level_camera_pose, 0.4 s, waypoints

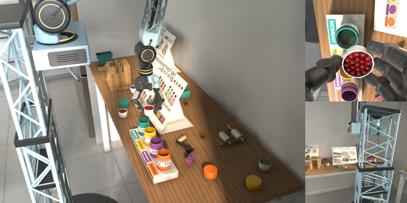R -42 778 1303, 2 100 0, 96 -2 28, 46, tips 0 -33 175, 30 26 177, 0 36 179, -30 26 177. Base. Camera 969, -1 50 87, 100 3 0
R489695576502600500596498528046t500500500i500500500m500500500r500500500 B500500500

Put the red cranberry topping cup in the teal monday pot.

R483695579501600500596499528032t500508498m500489498r500501500 B500500501
